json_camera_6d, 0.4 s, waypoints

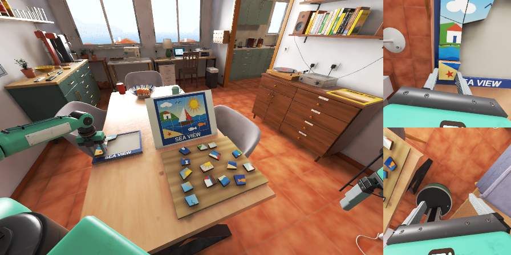R 415 192 297, 0 82 58, 91 24 -34, 110. L -504 133 744, -1 81 58, 97 -12 19, 44. Base. Camera 582, 0 -82 -58
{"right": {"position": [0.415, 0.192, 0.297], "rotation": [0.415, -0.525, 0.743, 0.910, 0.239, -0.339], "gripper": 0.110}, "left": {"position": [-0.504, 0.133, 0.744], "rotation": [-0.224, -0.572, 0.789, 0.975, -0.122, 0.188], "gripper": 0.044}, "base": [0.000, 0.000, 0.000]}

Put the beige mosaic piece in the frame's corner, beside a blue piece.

{"right": {"position": [0.415, 0.192, 0.297], "rotation": [0.415, -0.526, 0.742, 0.910, 0.239, -0.339], "gripper": 0.110}, "left": {"position": [-0.504, 0.141, 0.750], "rotation": [-0.224, -0.573, 0.789, 0.975, -0.122, 0.188], "gripper": 0.031}, "base": [0.000, 0.000, 0.000]}
